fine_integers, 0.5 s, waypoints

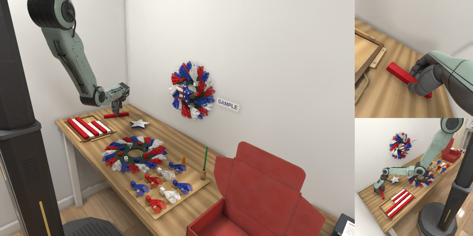R 557 390 829, 2 5 -100, 34 94 5, 19, tips 20 37 148, 30 76 150, 8 75 149, -13 49 74. Camera -251 -872 1479, 70 59 -41, 66 -75 6
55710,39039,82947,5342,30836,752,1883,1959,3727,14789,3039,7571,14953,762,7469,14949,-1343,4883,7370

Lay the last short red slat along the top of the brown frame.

53711,37643,87379,7741,30183,959,387,2084,5344,14314,2939,6769,14752,733,6654,14661,-1347,5070,6820
